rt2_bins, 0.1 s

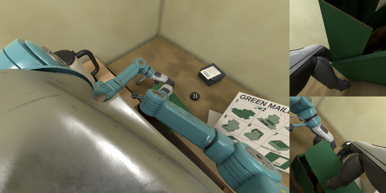R 348 180 154, 14 2 -99, 98 14 14, 73, tips 15 1 124, 21 89 125, 4 89 125. L 471 249 50, 21 -35 -91, -45 79 -41, 64, tips 15 -7 125, 21 -86 126, 4 -87 125. Base. Head 45 60. Camera 83 47 658, 36 36 -86, 71 -71 0

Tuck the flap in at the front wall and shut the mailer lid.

0 130 128 124 128 130 128 100 128 129 128 128 128 128 128 128 128 128 128 128 128 128 128 84 128 128 128 128 128 128 128 128 128 128 128 128 128 128
